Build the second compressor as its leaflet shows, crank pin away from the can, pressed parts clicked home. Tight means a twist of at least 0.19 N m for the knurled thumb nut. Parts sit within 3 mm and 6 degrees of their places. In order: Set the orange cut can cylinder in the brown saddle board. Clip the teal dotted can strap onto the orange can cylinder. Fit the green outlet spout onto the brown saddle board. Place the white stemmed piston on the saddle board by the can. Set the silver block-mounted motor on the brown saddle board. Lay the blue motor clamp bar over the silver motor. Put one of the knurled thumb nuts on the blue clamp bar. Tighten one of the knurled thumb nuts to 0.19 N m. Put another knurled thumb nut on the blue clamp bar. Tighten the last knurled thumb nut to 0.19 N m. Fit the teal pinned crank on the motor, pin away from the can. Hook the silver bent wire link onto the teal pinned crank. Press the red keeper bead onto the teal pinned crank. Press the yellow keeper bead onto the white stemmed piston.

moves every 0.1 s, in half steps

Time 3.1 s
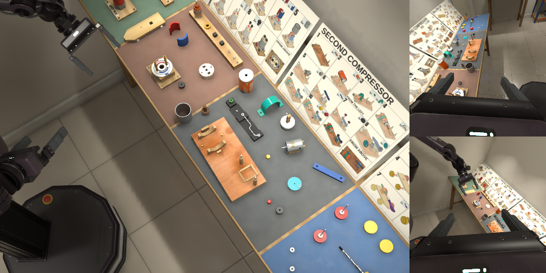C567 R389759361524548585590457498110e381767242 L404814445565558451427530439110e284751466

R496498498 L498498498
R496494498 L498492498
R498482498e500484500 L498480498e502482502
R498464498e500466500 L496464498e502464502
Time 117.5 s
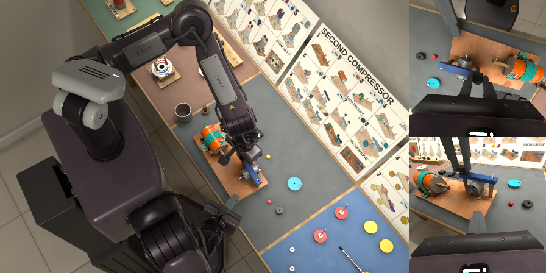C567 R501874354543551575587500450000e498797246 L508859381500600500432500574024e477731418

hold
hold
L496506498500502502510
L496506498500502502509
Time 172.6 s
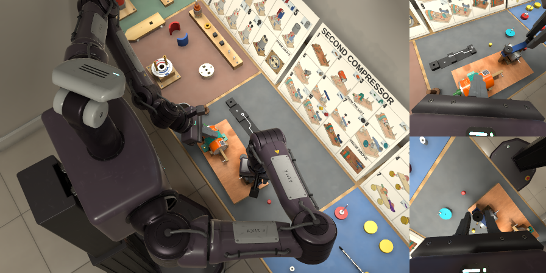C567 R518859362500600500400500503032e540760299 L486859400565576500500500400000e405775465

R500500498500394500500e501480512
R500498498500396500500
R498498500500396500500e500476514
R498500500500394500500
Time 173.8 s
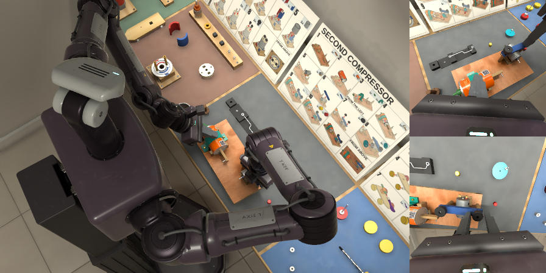C567 R518859362500600500574500433032e540746306 L486859400565576500500500400000e406775465

R500500498500396500500e500502500
R498498500500396500500e500500500
R498500498500396502500e500506498
R500500498500394500500
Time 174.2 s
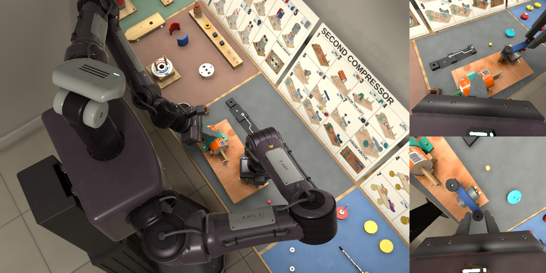C567 R518859362500600499600500507032e540746306 L486859400565576500500500400000e405775465

R500500498500396500500e500500500
R500498500500396500500
R500500498500396500500e500506498
R500500498500394500500
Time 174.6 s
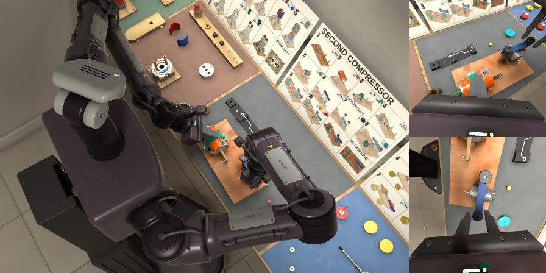C567 R518859362500600500564500577032e539746307 L486859400565576500500500400000e405776466

R500500496500394502500
R500498500500396502500
R498500500500404500500
R498500500500440500500
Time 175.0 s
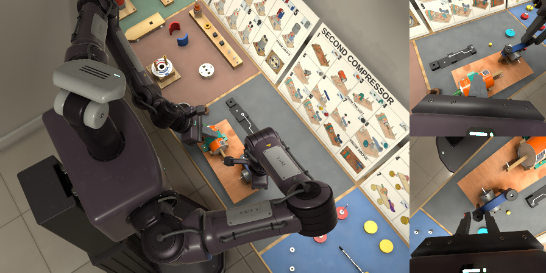C567 R518859362500600500495500600032e538741310 L486859400565576500500500400000e405776466

R500498498500480500500
hold
hold
R500500498500500500468
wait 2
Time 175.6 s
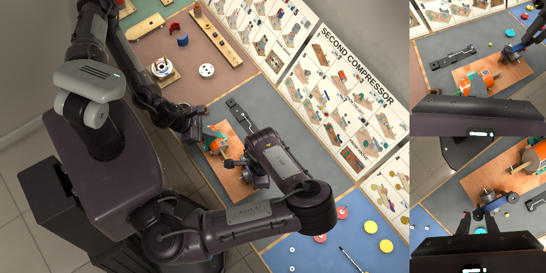C567 R518859362500600500491500600032e538741310 L486859400565576500500500400000e405776466

hold
hold
L496514500
R500500498500508500500
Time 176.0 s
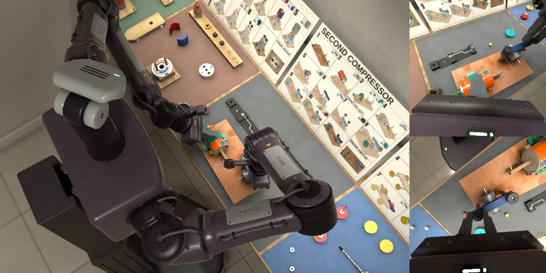C567 R518859362500600500492500600024e538741310 L486859400565576500500500400000e405776466

R500500498500546500500
R500500498500584500500
R500500498500600500500
R500500498500604500500
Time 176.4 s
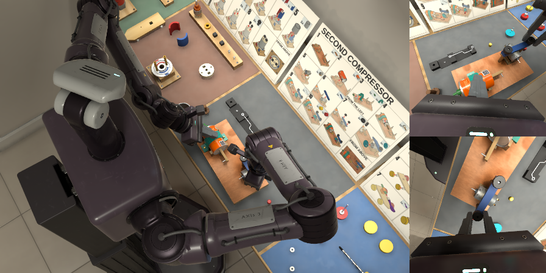C567 R518859362500600500553500585024e539745307 L486859400565576500500500400000e405776466

R500500498500606500500
R500500498500606500500
R500500498500604500500e503524490
R500500498500604500500
